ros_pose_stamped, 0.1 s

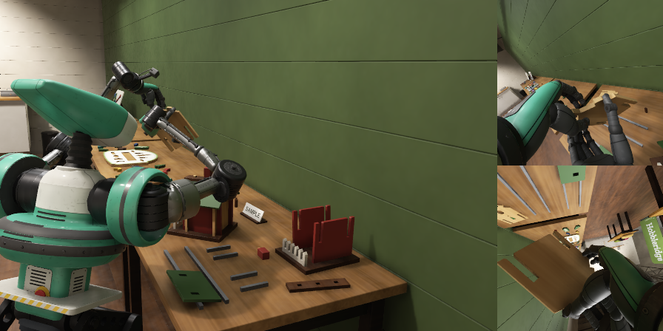R 623 59 374, 97 12 23, 7 73 -68, 96, tips 16 -17 120, 21 112 119, 4 115 124, -12 107 121, -28 104 103. L 616 72 409, 37 -16 -92, -93 -16 -35, 28, tips 15 -25 124, 24 -68 125, 6 -68 125, -10 -40 66, -22 -39 59. Base. Camera -761 -781 576, 92 33 -23, 34 -94 2
right_pose: {position: {x: 0.6231, y: 0.0591, z: 0.3745}, orientation: {x: -0.268, y: 0.561, z: -0.252, w: 0.741}}
right_gripper: {position: 0.0960}
right_thumb: {thumb_x: 0.0156, thumb_y: -0.0166, thumb_z: 0.1202}
right_index: {index_x: 0.0209, index_y: 0.1121, index_z: 0.1189}
right_middle: {middle_x: 0.0036, middle_y: 0.1153, middle_z: 0.1239}
right_ring: {ring_x: -0.0121, ring_y: 0.1067, ring_z: 0.1214}
right_little: {little_x: -0.0282, little_y: 0.1038, little_z: 0.1026}
left_pose: {position: {x: 0.6161, y: 0.0719, z: 0.4087}, orientation: {x: -0.735, y: 0.647, z: -0.195, w: 0.064}}
left_gripper: {position: 0.0277}
left_thumb: {thumb_x: 0.0153, thumb_y: -0.0254, thumb_z: 0.1244}
left_index: {index_x: 0.0236, index_y: -0.0683, index_z: 0.1254}
left_middle: {middle_x: 0.0062, middle_y: -0.0680, middle_z: 0.1253}
left_ring: {ring_x: -0.0102, ring_y: -0.0403, ring_z: 0.0658}
left_little: {little_x: -0.0217, little_y: -0.0392, little_z: 0.0591}
base: {forward: 0.0000, left: 0.0000, turn_left: 0.000}

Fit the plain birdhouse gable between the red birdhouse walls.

right_pose: {position: {x: 0.6229, y: 0.0592, z: 0.3747}, orientation: {x: -0.269, y: 0.561, z: -0.252, w: 0.741}}
right_thumb: {thumb_x: 0.0119, thumb_y: -0.0085, thumb_z: 0.1215}
right_index: {index_x: 0.0212, index_y: 0.1101, index_z: 0.1195}
right_middle: {middle_x: 0.0047, middle_y: 0.0958, middle_z: 0.1270}
right_ring: {ring_x: -0.0121, ring_y: 0.1071, ring_z: 0.1214}
right_little: {little_x: -0.0282, little_y: 0.1038, little_z: 0.1027}
left_pose: {position: {x: 0.6205, y: 0.0703, z: 0.3974}, orientation: {x: -0.735, y: 0.647, z: -0.194, w: 0.063}}
left_thumb: {thumb_x: 0.0154, thumb_y: -0.0252, thumb_z: 0.1244}
left_index: {index_x: 0.0236, index_y: -0.0678, index_z: 0.1256}
left_middle: {middle_x: 0.0063, middle_y: -0.0681, middle_z: 0.1254}
left_little: {little_x: -0.0214, little_y: -0.0392, little_z: 0.0592}
base: {forward: 0.0000, left: -0.0001, turn_left: -0.001}
